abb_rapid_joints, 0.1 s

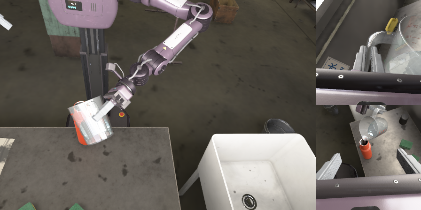R joints 122 67 -91 101 -70 45 -110, 497 -184 541, 17 72 -68, 97 -24 -1, 110. L joints 85 59 -104 107 3 -6 33, 638 89 366, 72 -65 -25, -57 -34 -75, 10. Torso joints 887. Camera 1054 153 944, -62 18 -76, 10 98 15
T_ROB_R: MoveAbsJ [121.7,66.6,-91.2,101.2,-69.5,44.8,-109.7], vmax, fine, tool0;
T_ROB_R: g_MoveTo 110.0;
T_ROB_L: MoveAbsJ [85.4,59.0,-103.7,106.6,2.9,-6.3,33.4], vmax, fine, tool0;
T_ROB_L: g_MoveTo 9.6;
Set_torso [887.5];

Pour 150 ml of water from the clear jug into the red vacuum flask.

T_ROB_R: MoveAbsJ [121.8,66.7,-91.1,101.4,-69.5,44.8,-109.7], vmax, fine, tool0;
T_ROB_L: MoveAbsJ [85.3,59.0,-103.7,106.5,2.9,-6.1,33.7], vmax, fine, tool0;
T_ROB_L: g_MoveTo 0.0;
